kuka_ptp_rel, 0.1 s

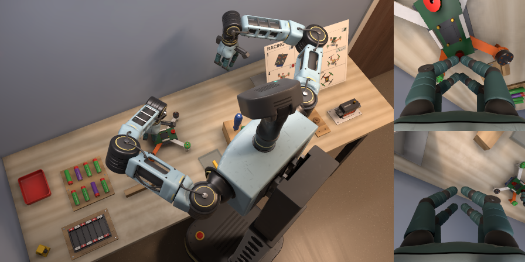R joints 91 68 -77 114 -84 102 131, 421 -280 270, 0 0 -100, -11 99 0, 5, tips 19 -11 131, 19 10 131, -19 10 131, -19 -11 131. L joints 96 19 -122 91 -94 64 -157, 489 86 66, 13 10 -99, -64 77 -1, 1, tips 19 9 129, 19 -8 129, -19 -5 129, -19 5 129. Torso joints 726. Base. Camera -140 521 1477, 31 -36 -88, -72 -69 3

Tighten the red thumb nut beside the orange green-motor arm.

R: GRIP(5.7)
L: PTP_REL {A1 0.25, A2 0.15, A3 0.09, A4 0.29, A5 0.12, A6 0.17, A7 0.00}
L: GRIP(0.0)
